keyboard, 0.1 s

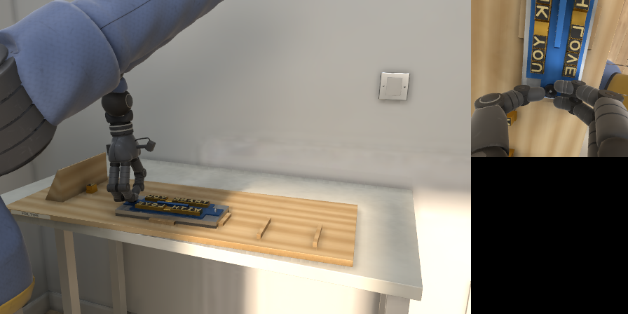R -278 400 1066, 11 99 -3, -21 0 -98, 13, tips 0 -19 158, 15 17 160, -15 18 160. Base. Camera 447, 0 26 97, 100 -1 0

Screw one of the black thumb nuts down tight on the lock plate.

> i1 e11 x13
